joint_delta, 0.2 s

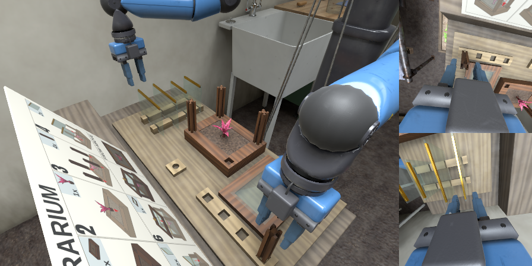R joints 26 23 74 8 -100 -112, 529 -400 178, 1 15 -99, 100 -5 0, 33. L joints -2 21 74 0 -86 0, 596 193 159, 15 -1 -99, -4 -100 0, 42. Torso joints 831. Base. Camera 809 249 540, -48 -57 -67, -76 65 -2

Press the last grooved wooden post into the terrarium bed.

L499503442500555501500 B500500500
